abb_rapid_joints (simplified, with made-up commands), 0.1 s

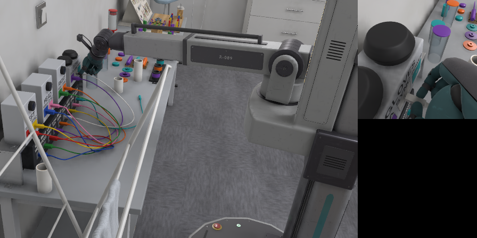R joints 4 84 221 -16 -54 91, 868 -72 152, 41 37 -83, 25 -92 -28, 0, tips 17 37 103, 19 57 103, 7 33 70, -8 29 64, -17 31 56. Torso joints 701. Base. Camera 51 1366 874, 22 -85 -48, -95 -30 10
MoveAbsJ [3.7,83.6,221.0,-16.4,-53.9,91.0], v10, fine, tool0;
g_MoveTo 0.0;
Set_thumb [17.4,37.5,103.5];
Set_index [19.2,57.2,102.8];
Set_middle [6.7,32.6,69.8];
Set_ring [-7.5,28.6,64.0];
Set_little [-16.7,31.1,56.3];
Set_torso [701.5];
Set_base [0.0,0.0,0.0];

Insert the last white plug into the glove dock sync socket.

MoveAbsJ [3.5,83.6,229.3,-16.5,-54.0,91.1], v400, fine, tool0;
g_MoveTo 0.4;
Set_thumb [21.7,59.3,87.4];
Set_index [24.1,37.2,87.7];
Set_middle [6.7,32.9,69.4];
Set_ring [-7.7,28.8,62.7];
Set_little [-16.7,31.2,57.5];
